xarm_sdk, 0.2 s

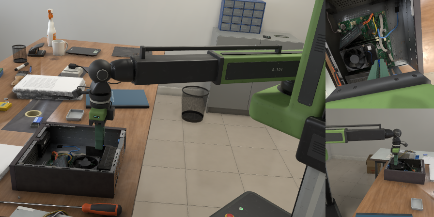R 365 714 96, 0 0 -100, 71 -71 0, 6. Camera -467 1275 689, 64 -65 -41, -69 -72 8
arm.set_servo_cartesian([364.6, 714.0, 95.8, 180.0, -0.3, 45.0])
arm.set_gripper_position(49)

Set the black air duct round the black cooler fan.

arm.set_servo_cartesian([364.5, 714.0, 91.1, 180.0, -0.3, 45.0])
arm.set_gripper_position(3)
